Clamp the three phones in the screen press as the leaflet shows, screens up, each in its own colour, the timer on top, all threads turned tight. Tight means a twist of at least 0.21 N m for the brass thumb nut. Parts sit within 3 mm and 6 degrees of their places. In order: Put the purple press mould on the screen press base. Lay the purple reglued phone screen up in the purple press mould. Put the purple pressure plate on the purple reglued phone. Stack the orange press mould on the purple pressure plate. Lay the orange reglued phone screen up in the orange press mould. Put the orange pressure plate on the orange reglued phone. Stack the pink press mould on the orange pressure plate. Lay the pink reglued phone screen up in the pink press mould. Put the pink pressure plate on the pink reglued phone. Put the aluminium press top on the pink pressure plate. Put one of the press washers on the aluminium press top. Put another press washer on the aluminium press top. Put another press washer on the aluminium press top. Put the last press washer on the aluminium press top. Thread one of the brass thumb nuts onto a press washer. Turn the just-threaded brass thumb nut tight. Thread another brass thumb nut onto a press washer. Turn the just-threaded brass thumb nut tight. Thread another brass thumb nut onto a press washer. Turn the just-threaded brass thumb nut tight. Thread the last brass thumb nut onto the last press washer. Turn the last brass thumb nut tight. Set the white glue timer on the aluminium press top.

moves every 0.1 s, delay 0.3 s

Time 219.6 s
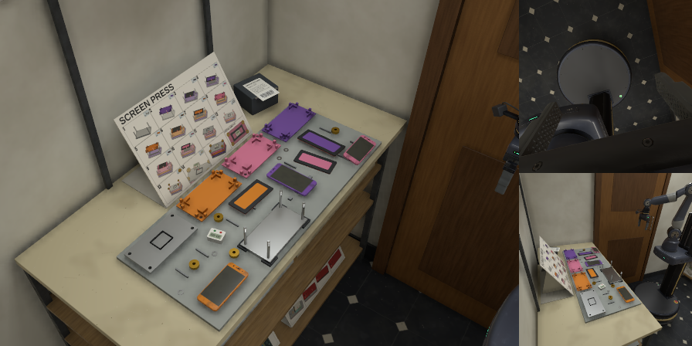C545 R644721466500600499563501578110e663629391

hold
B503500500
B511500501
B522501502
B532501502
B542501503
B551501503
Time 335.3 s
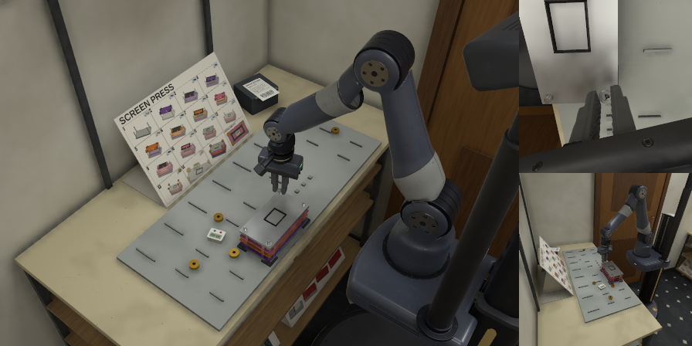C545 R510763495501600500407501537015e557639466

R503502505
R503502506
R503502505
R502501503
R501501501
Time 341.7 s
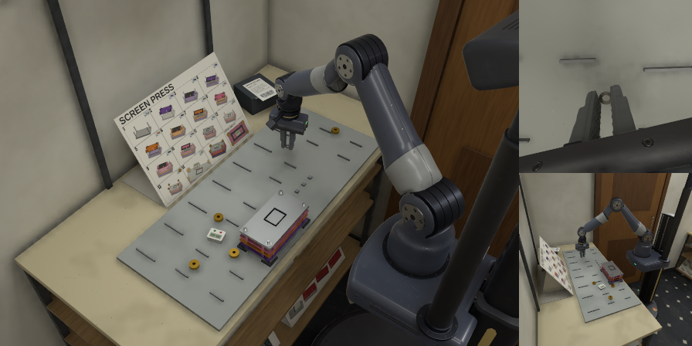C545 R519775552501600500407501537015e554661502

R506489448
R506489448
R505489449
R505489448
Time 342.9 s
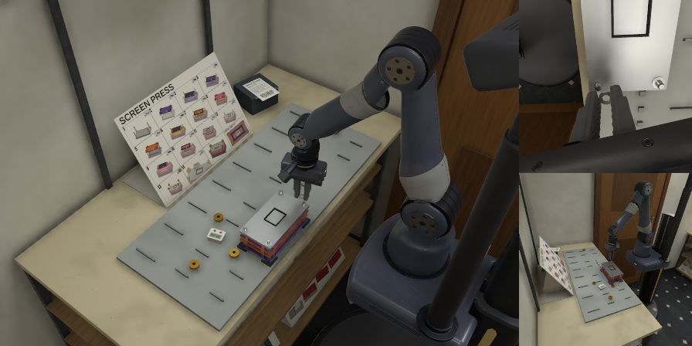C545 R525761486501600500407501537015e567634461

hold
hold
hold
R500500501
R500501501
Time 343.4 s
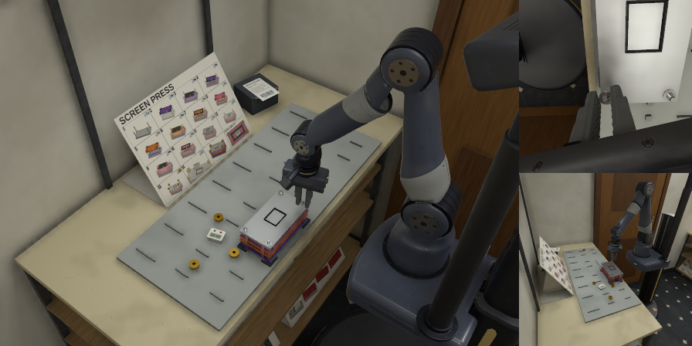C545 R526762483500600500407501537015e568634459

hold
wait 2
R501501503
R502502506500500499500
R503502507
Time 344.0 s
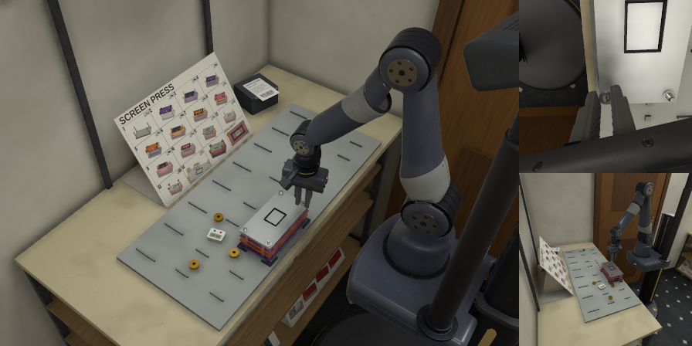C545 R525763483500600500407500537015e567634459

R503502506501500499500
R502501504
R501501502
R501503500
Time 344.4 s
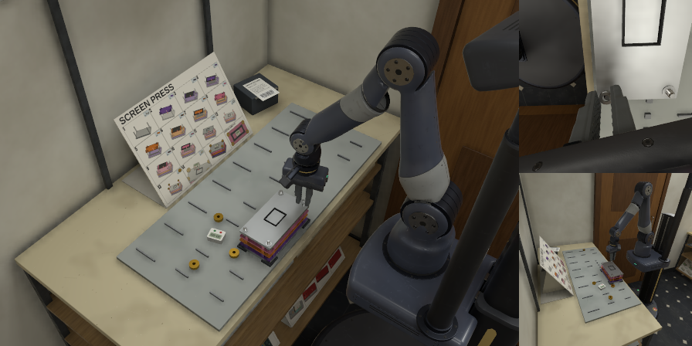C545 R526763485501600500407501537015e567635461

R501506500
R501509500
R501510500
R501506500
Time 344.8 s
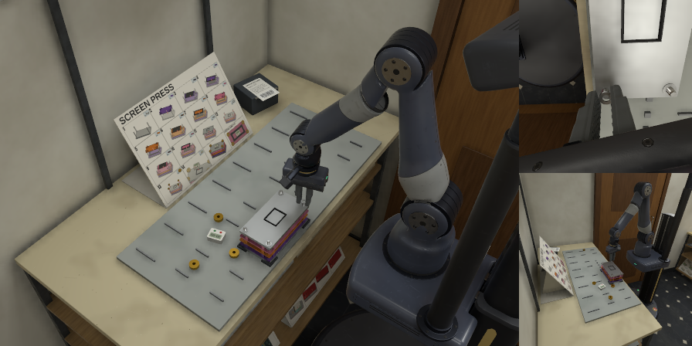C545 R526765486502600500407502537015e566635461

hold
hold
R500500500500500500509
hold
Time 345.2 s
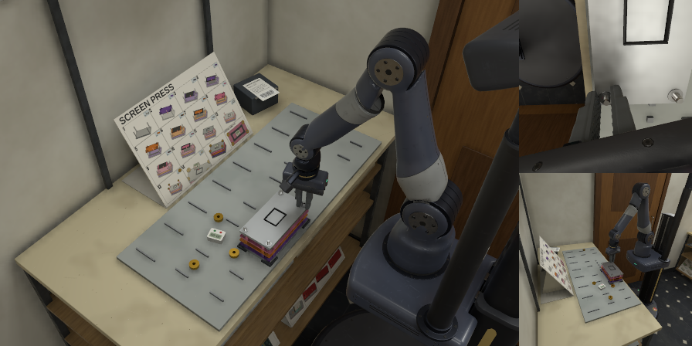C545 R527768486502600500407502537015e563636463

hold
hold
R501499500
R501494500500503500500
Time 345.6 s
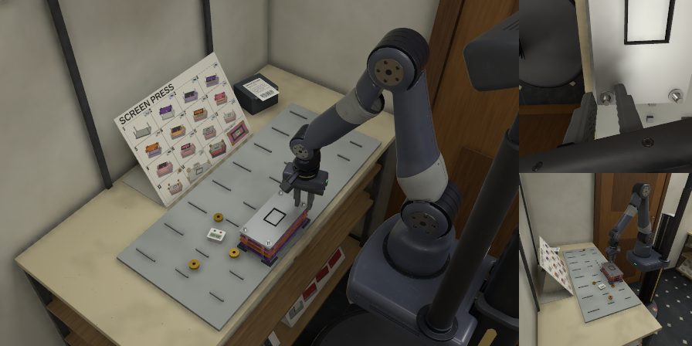C545 R527768486502600500407502537024e563636463

R500488500500510500500
R497482498500524500500
R492479495500538501515
R485484490500547501500
R478491486500551501500
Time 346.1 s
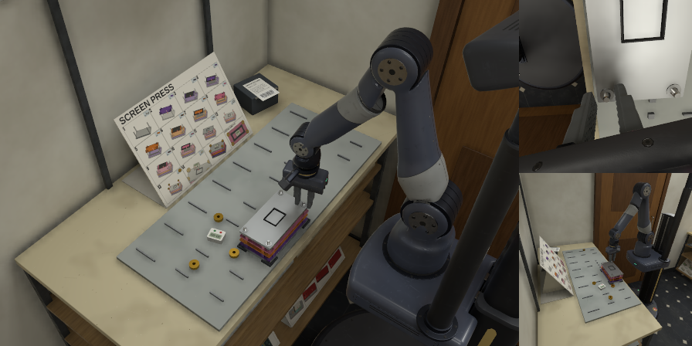C545 R526765486502600500410502544024e565635462

R472497483499551501500
R469500482499551501500
R469502481500551501500
R468502480500552501500
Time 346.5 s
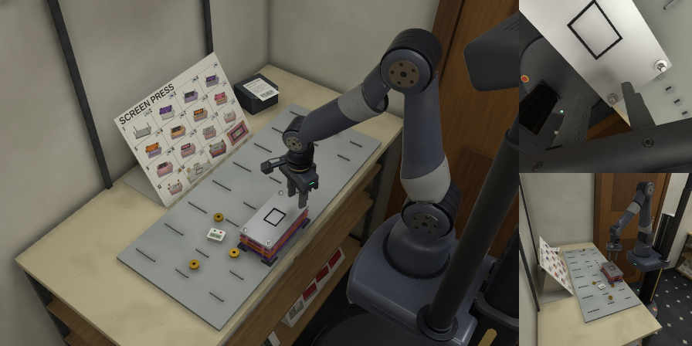C545 R520759482501600500456501590039e567634458

R468502480499552501500
R469502481499552501500
R469502481500552500500
R468501481500552500500
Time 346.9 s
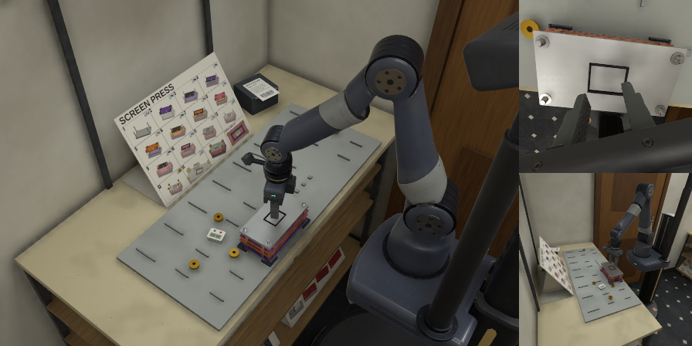C545 R506759474501600500532500595039e559637456

R469502481499552501500
R471503481499551501500
R477507485500543500500
R483513489500532500500
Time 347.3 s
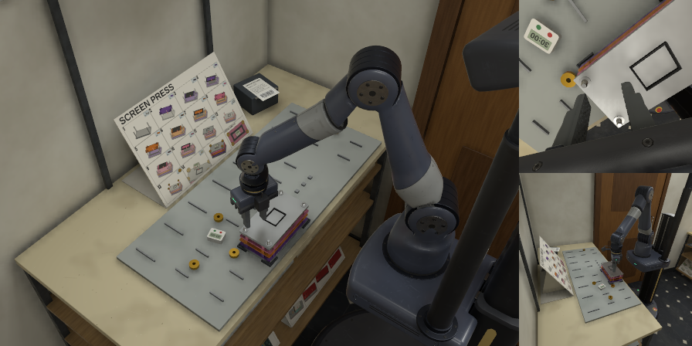C545 R492760465501600500589499545039e549641453

R490525494499517501500
R496534497
R499531499
R501521500
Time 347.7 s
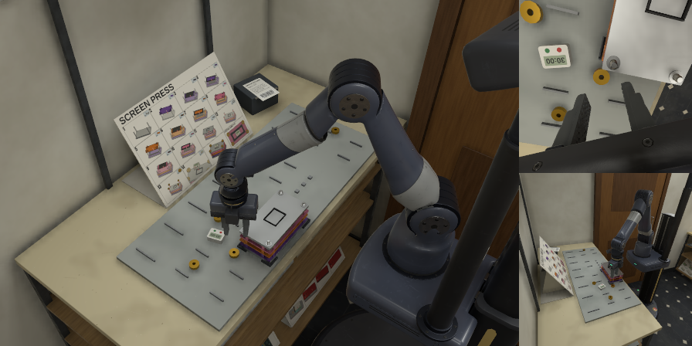C545 R481764458501600500598499483039e541646451

R501510500
hold
hold
hold
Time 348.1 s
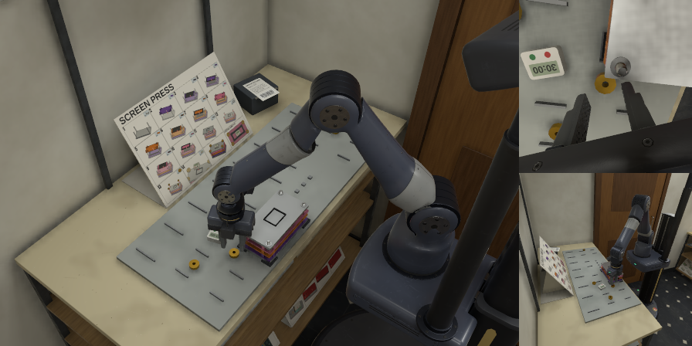C545 R479777457501600499598499478039e533652452

hold
hold
R502499501
R502498501
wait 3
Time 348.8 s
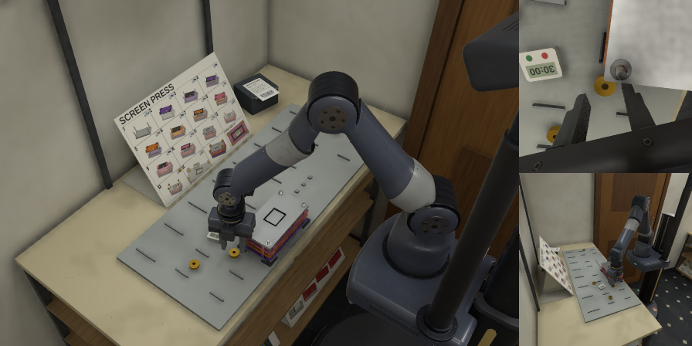C545 R479778457500600499598499478039e533653452

R501508501
R501515501
R501516501
R502513501
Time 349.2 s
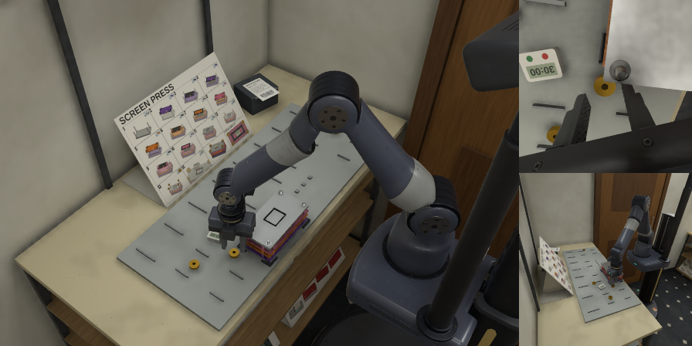C545 R480778458500600499598499478039e533653452

R502507501
R501502500
hold
R501499500500500500478
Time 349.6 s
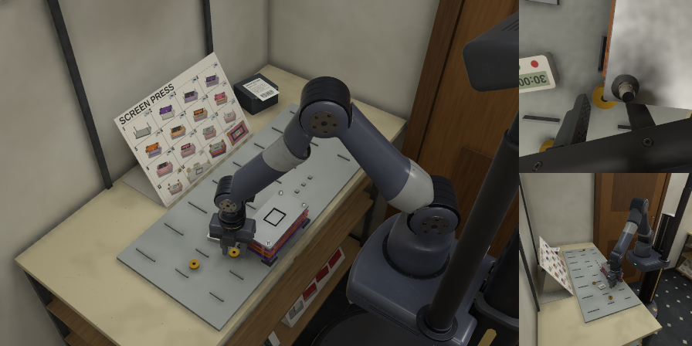C545 R480784458501600499598499478039e529656452

hold
hold
hold
hold
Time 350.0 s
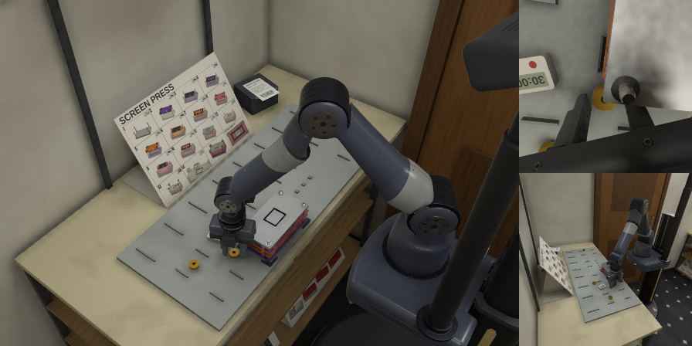C545 R480785458501600499598499478033e529657452

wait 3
R501491500
R501480501
R501466501
R501457501
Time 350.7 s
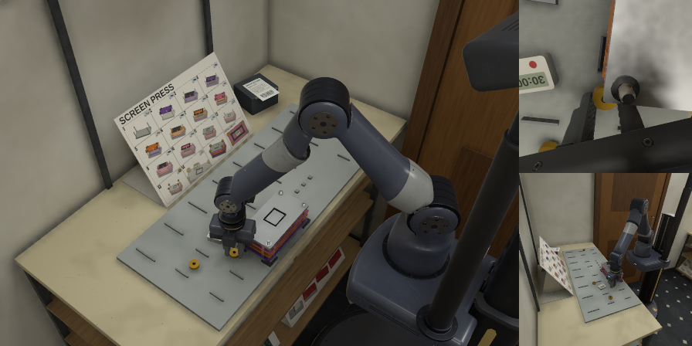C545 R480785458501600499598499478025e529657452

R501463500501497500500
R502478500501492500500
R501487500500482500500
R501491501500473499500
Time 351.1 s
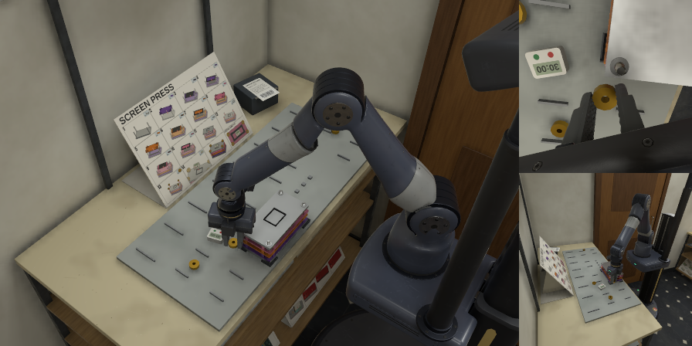C545 R479771458500600499598500478025e536649451

R502493501500468499500
R503494500500466500500
R504495500500466500500
R504495500500466500500
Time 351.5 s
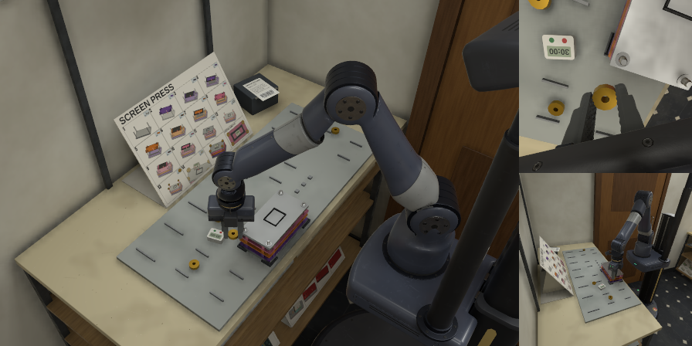C545 R480764458501600500600499504025e540646451

R504495500500466500500
R504495499501467500500
R505496499501466500500
R506496500500466500500
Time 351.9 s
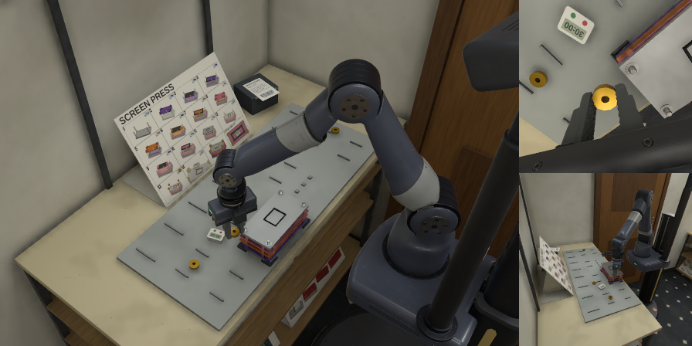C545 R481762458501600500585499553025e542645450

R506496500500466500500
R506497500500466500500
R507498499500465500500
R508498499500466500500
